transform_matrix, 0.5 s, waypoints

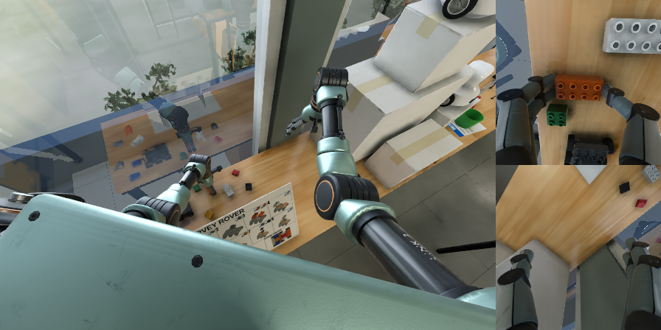R 614 -90 334, 0 0 -100, 0 100 0, 126, tips 0 -75 146, 12 74 147, -12 74 147. L 447 288 19, 0 0 -100, -70 -72 0, 61, tips 0 40 145, 12 -38 147, -12 -38 147. Base. Camera 119 17 928, 47 12 -87, 24 -97 0
right matrix: -1.000 0.000 -0.002 0.614 0.000 1.000 -0.001 -0.090 0.002 -0.001 -1.000 0.334; gripper: 0.126; thumb: 0.000 -0.075 0.146; index: 0.012 0.074 0.147; middle: -0.012 0.074 0.147
left matrix: 0.716 -0.698 0.001 0.447 -0.698 -0.716 0.003 0.288 -0.001 -0.002 -1.000 0.019; gripper: 0.061; thumb: 0.000 0.040 0.145; index: 0.012 -0.038 0.147; middle: -0.012 -0.038 0.147
base: 0.000 0.000 0.000

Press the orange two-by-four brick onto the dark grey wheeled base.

right matrix: -1.000 0.000 -0.001 0.614 0.000 1.000 0.000 -0.090 0.001 0.000 -1.000 0.334
left matrix: 0.716 -0.698 0.001 0.446 -0.698 -0.716 0.003 0.290 -0.001 -0.003 -1.000 0.041; gripper: 0.043; thumb: 0.000 0.007 0.136; index: 0.012 -0.012 0.140; middle: -0.012 -0.012 0.141
